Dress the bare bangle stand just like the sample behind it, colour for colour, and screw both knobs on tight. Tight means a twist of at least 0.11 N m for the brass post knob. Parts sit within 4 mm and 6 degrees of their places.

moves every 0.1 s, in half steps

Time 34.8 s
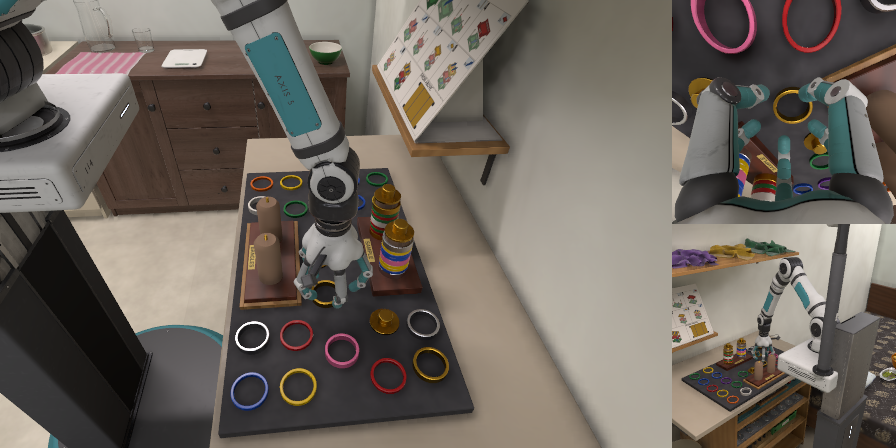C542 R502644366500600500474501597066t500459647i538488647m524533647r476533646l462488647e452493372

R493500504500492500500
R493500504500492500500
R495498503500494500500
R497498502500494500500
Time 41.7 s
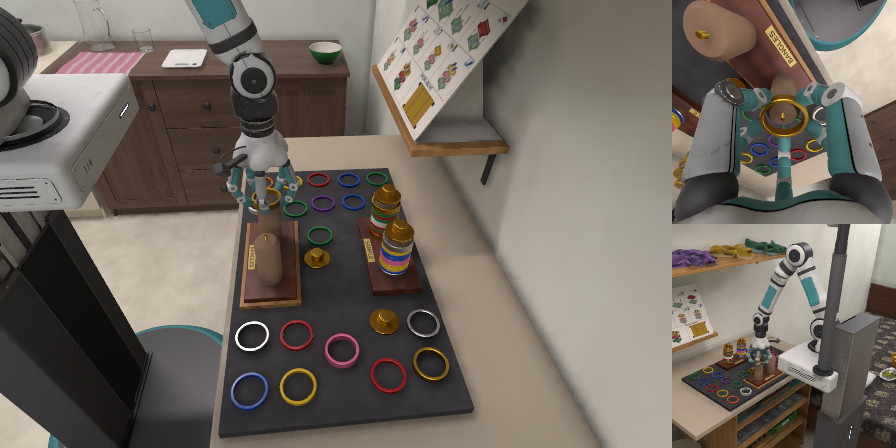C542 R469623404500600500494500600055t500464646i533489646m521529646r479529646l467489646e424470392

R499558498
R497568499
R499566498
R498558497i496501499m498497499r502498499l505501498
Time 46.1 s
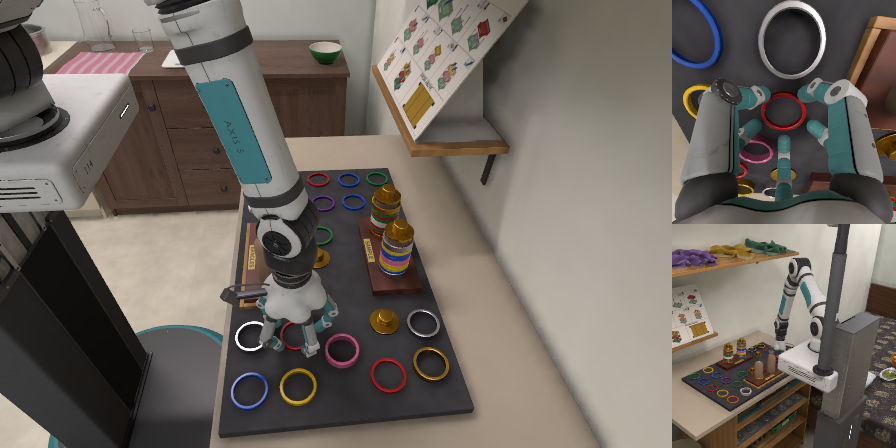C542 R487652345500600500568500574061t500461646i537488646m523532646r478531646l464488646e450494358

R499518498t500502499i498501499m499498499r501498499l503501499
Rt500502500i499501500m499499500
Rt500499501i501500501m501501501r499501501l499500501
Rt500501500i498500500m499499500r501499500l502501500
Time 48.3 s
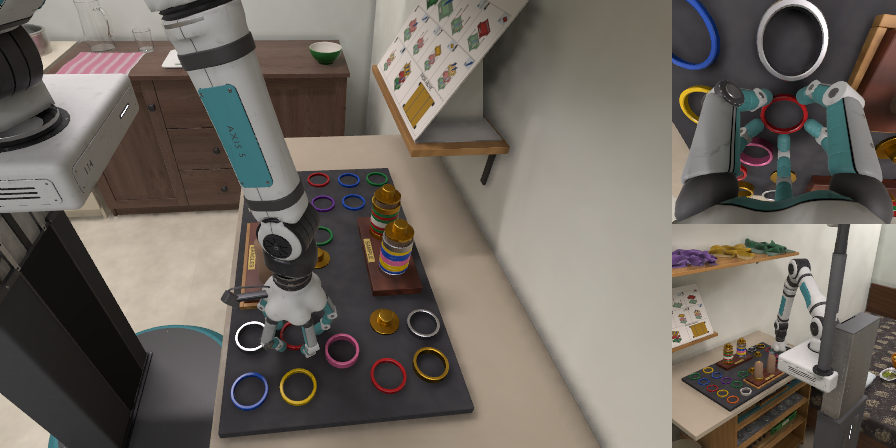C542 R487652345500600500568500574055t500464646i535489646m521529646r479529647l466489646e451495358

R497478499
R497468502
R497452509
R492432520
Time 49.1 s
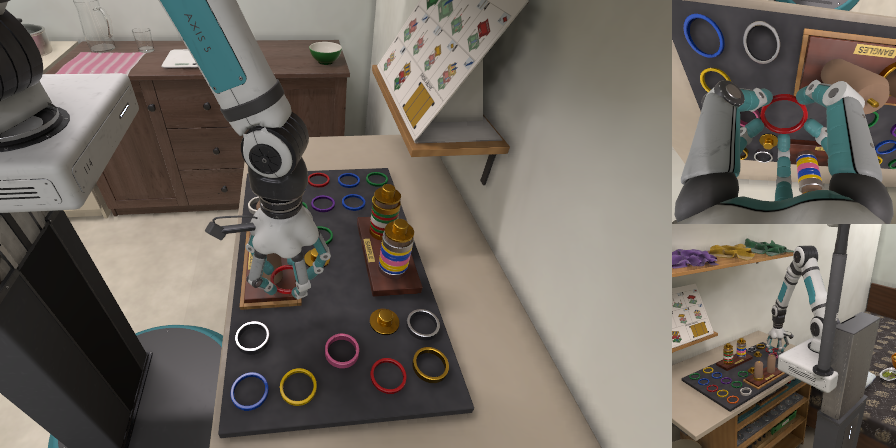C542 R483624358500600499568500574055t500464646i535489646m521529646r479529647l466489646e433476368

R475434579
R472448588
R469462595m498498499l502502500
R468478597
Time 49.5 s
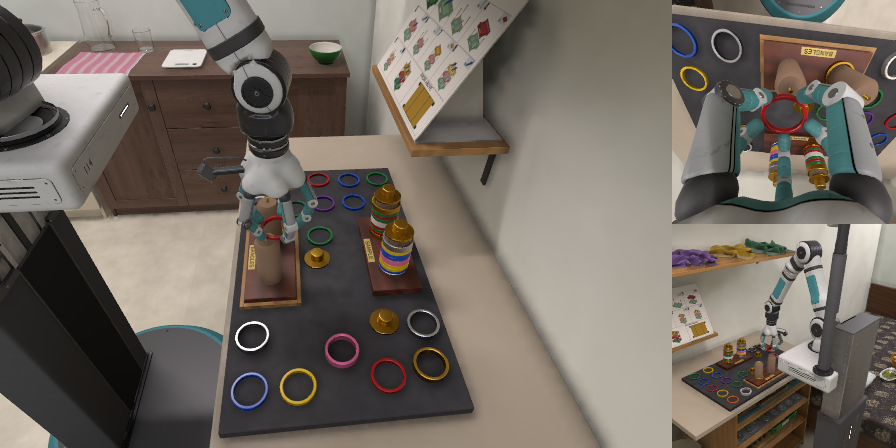C542 R477614378500600499568501574055t500464646i535489646m521529646r479529646l466489646e421467379

R467492599
R469504595l502501499
R472514588
R477518570
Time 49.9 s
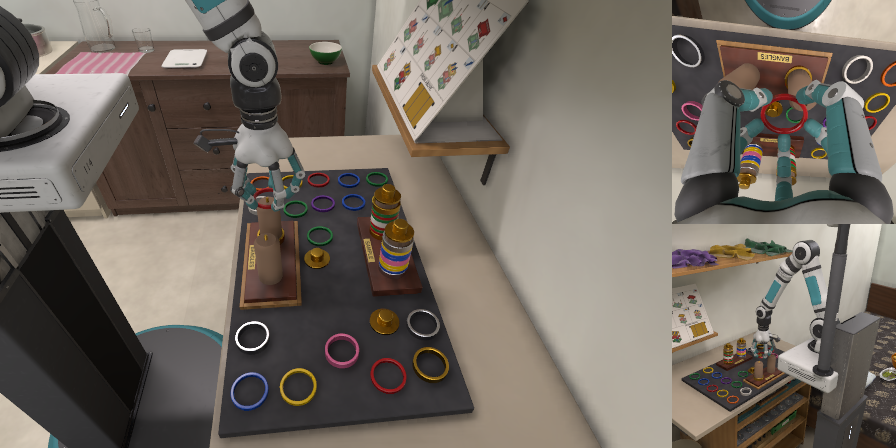C542 R470615398500600499568501574055t500464646i535489646m521529646r479529646l466489646e418466387

R486516545
R492512524
R495508511
R496504505
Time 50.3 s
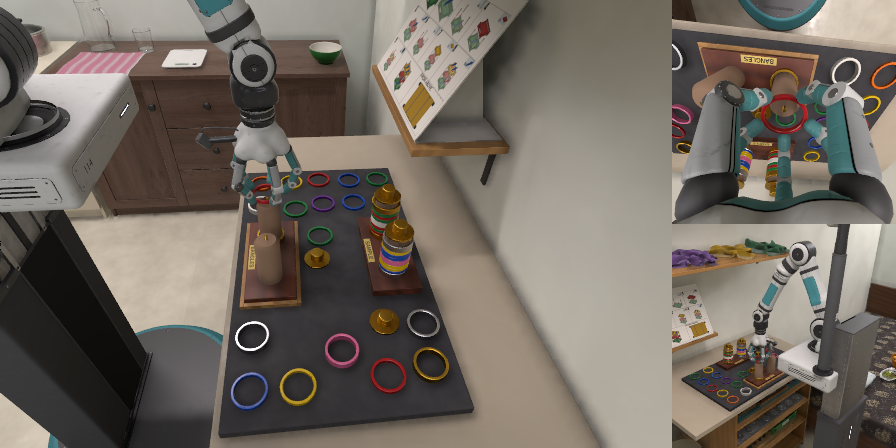C542 R469618404500600499568501573055t500464646i535489646m521529646r479529646l466489646e419467391

hold
hold
Rl502500500
hold
hold
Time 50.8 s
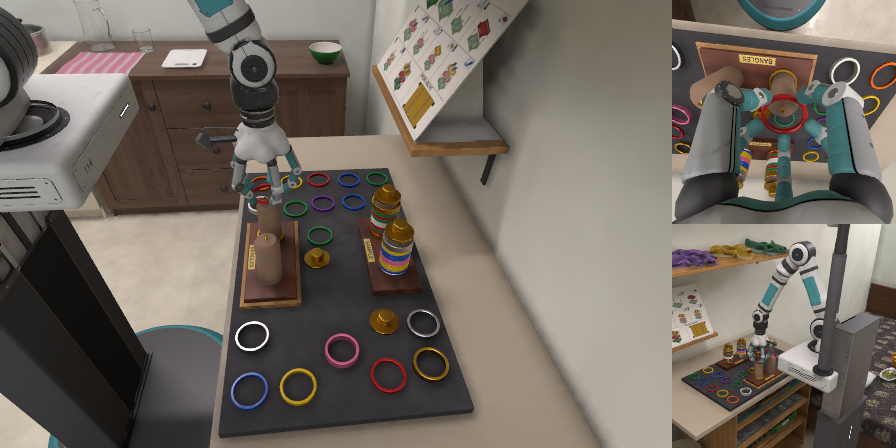C542 R469618404500600500568500574055t500464646i535489646m521529646r479529646l466489647e420467391

R498512497l502501499
R498528497
R499540496
R498548497
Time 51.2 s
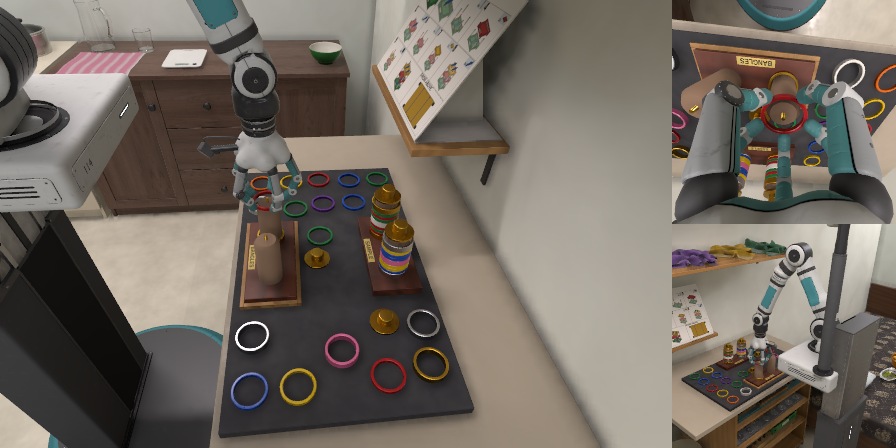C542 R469624404500600500568500574055t500464646i535489646m521529646r479529646l466489646e425470392

R499558498
R499568498
R498566497r501498499
R496554498m499499500
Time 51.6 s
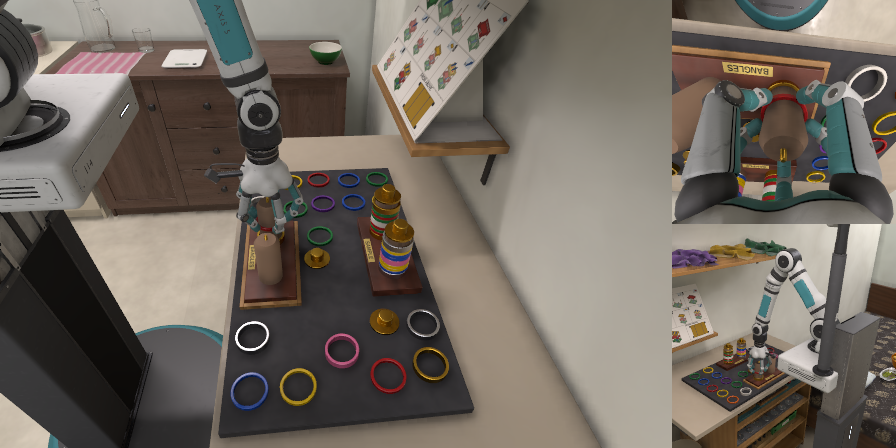C542 R469638404500600500568501574055t500464646i535489646m521529646r479529646l466489646e437479395

R496536498t500501500i499500500r500499500l501500500
R499520498t500499500i501500500m500501500r500501500l499500500
R499508498m500501500
Rt500498500i501500500m501501500r499501500l499500500
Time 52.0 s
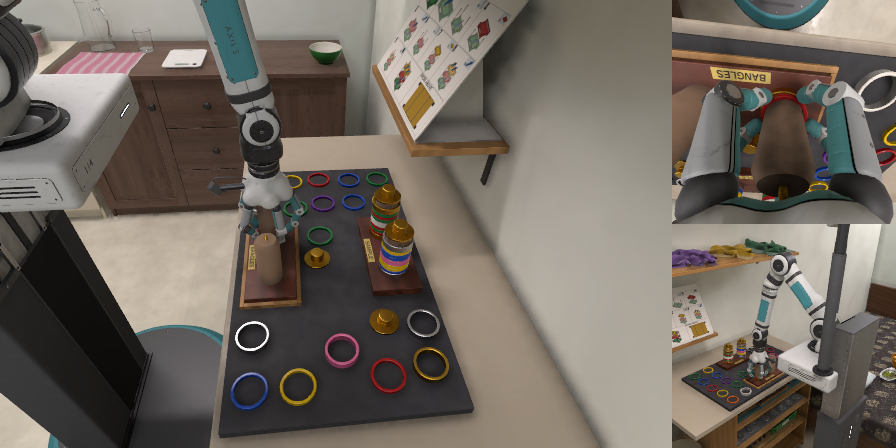C542 R469644404500600500568500574057t500463647i536489647m521530646r479530646l465488646e442483397

Ri502499500m501501500r499501500l499500500
Rt500497500i503499500m502503500r498503500l497499500
Rt500497500m502503500r498503500l496499500
hold
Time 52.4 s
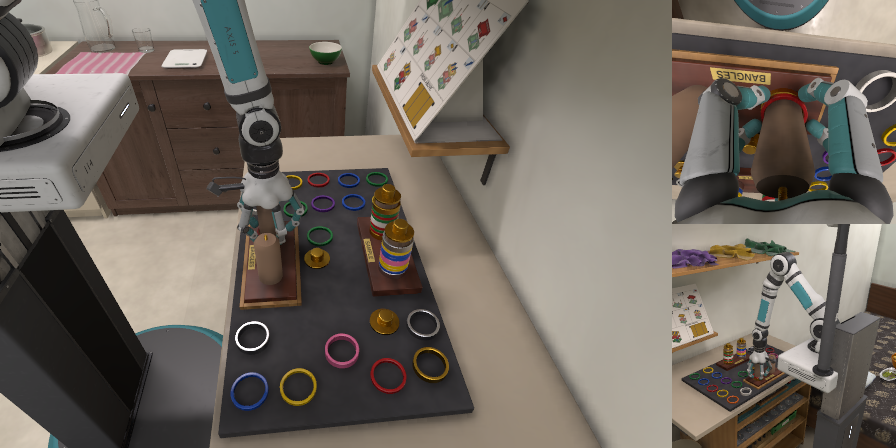C542 R469644404500600500568500574063t500460647i538488647m523532646r477532646l463488646e442483397

R499496498m501501500
R499478498
R499454498
R498426497
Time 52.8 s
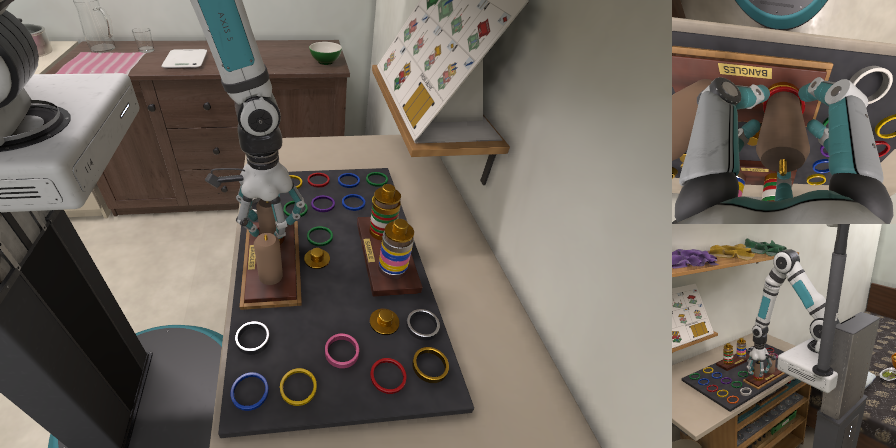C542 R469637404500600500568500574065t500459647i539488647m523533647r476533646l461487646e438480396

R498408497500498500500
R503408501500490500500
R511420502500482500500
R521438503500472500500
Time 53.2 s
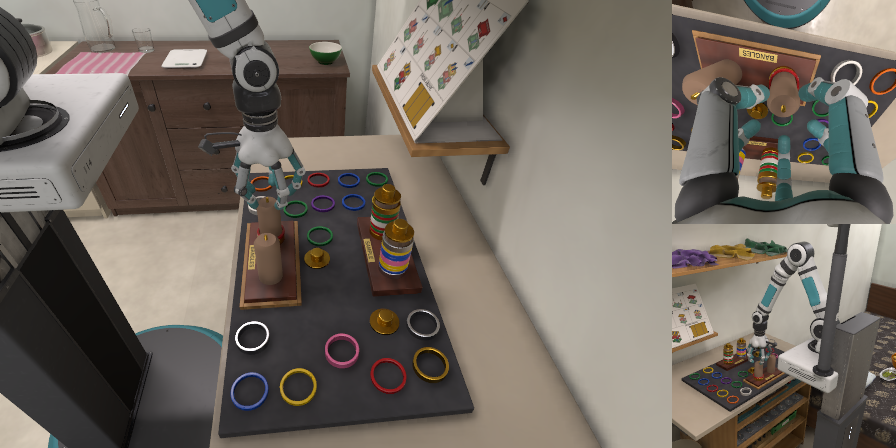C542 R471618404501600500560500580065t500459647i539488647m524533647r476533646l461487646e422468391

R531452503501466502500
R540468507501464502500
R547482510500464500500
R550500510500464500500
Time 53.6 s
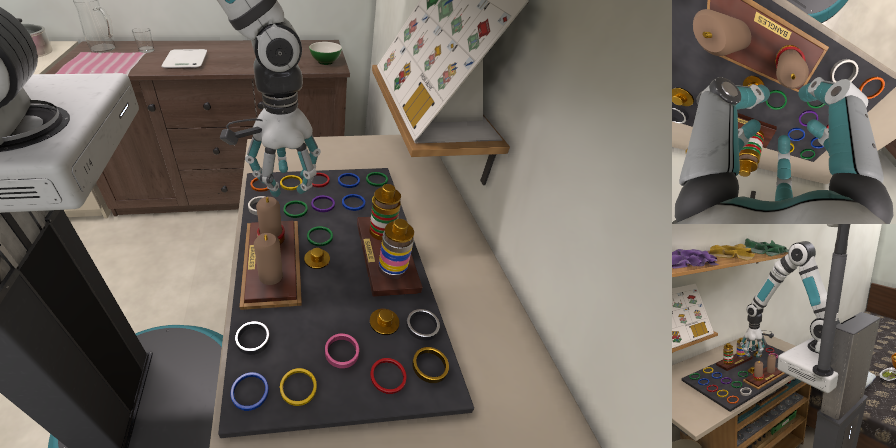C542 R480612407500600500535500593065t500459647i539488647m524533647r476533646l461487646e420468391

R550514510500464500500
R544528509500464500500
R538536506499462498500
R529542505499462498500
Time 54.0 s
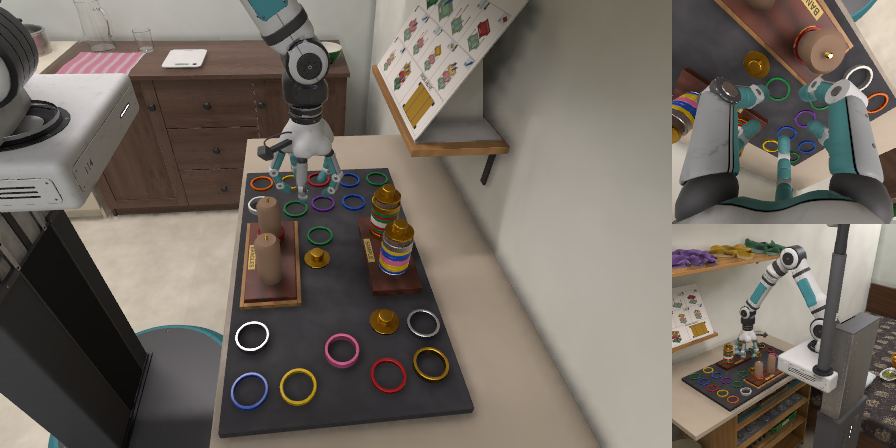C542 R490619409500600499507501600065t500459647i539488647m524533647r476533646l461487646e431474393

R524546503502464499500
R518550502502464499500
R513552501500464500500
R510552501500464500500
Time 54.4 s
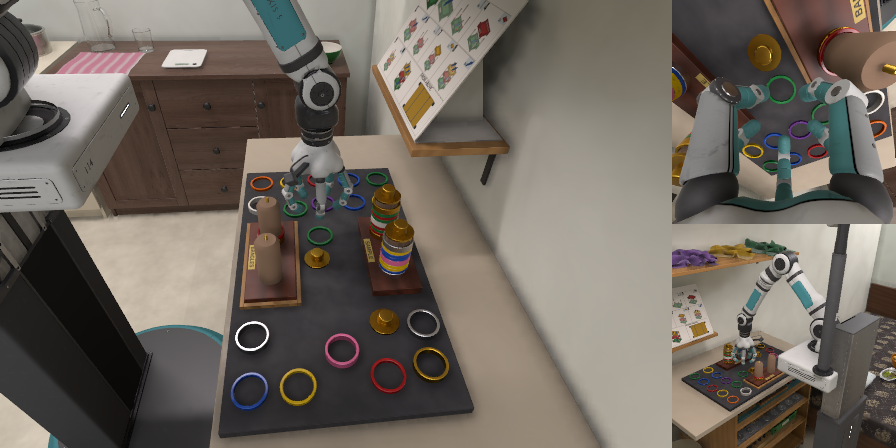C542 R494631410499600499479500598065t500459647i539488647m524533647r476533646l461487646e440482396

R507550500501466497500
R504544499501470497500
R502536499500476500500
R499528498500486500500
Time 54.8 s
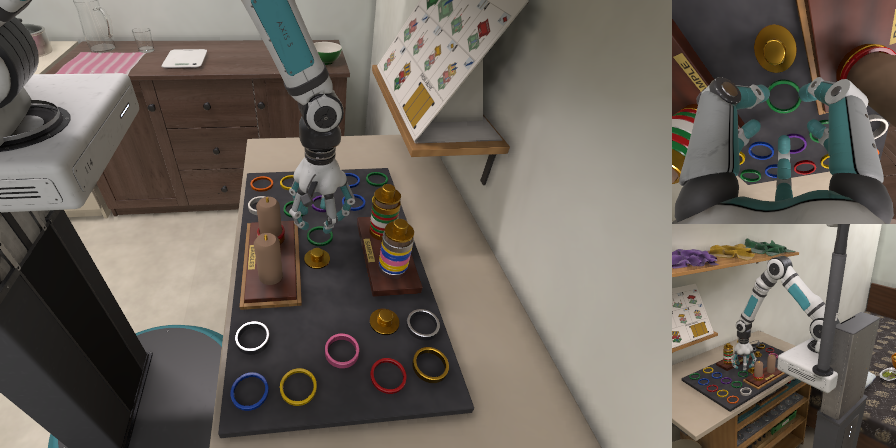C542 R496641410500600499459500591065t500459647i539488647m524533647r476533646l461487646e447488397

R499524498
R499516498
R499508498
R499502498
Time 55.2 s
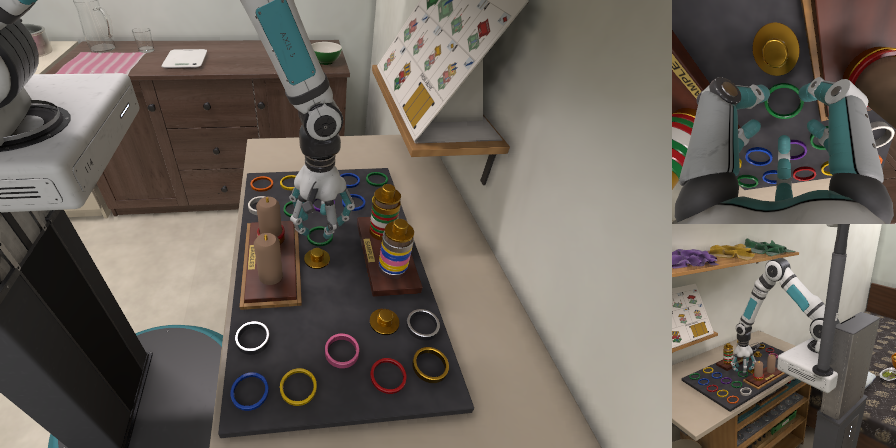C542 R496644410500600499458500591065t500459647i539488647m524533647r476533646l461487646e449491398

hold
hold
R498514497
R498528497t500502500i498500500m499499500r501499500l501500500
R499530498m499498500r501498500l502501500
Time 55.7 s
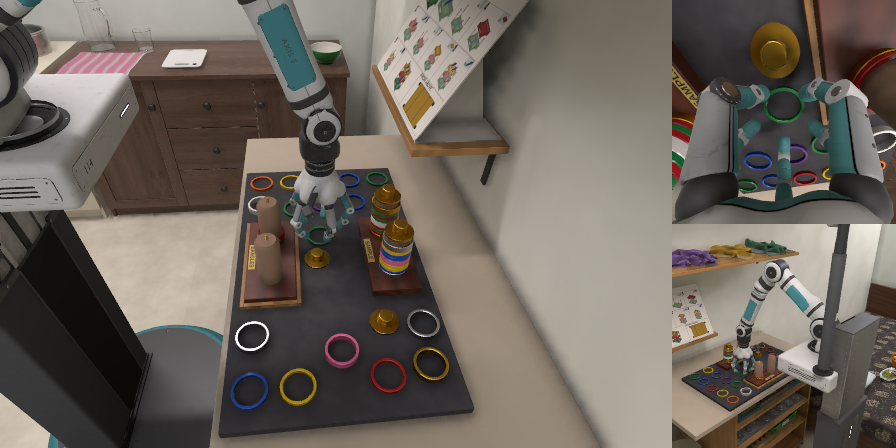C542 R496647410500600500459500591065t500460647i539488647m523533647r476533646l461487646e451494398

R499526498t500503499i496501499m498497499r502497499l503501499
R498522497t500501500i498501500m499499500r501499500l502501500
R498516497t500502499i497501499m498498499r501498499l503501499
R499508498t500500501i500500501m500500501r500500501l500500501
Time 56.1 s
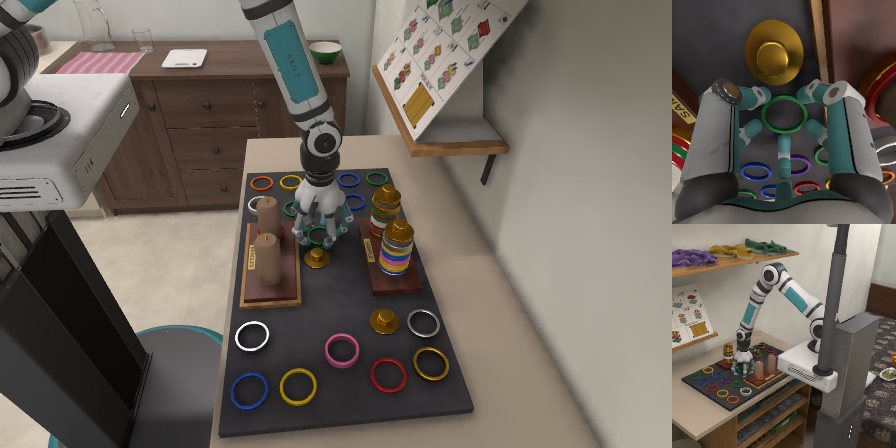C542 R496653410500600500459500591060t500462646i536488646m522531646r478531646l464488646e454498399

hold
Rt500502501i498501501m499498501r501499501l502500501
Rt500505500i496502500m497496500r502497500l504501500
Rt500506500i495502500r503496500l505501500
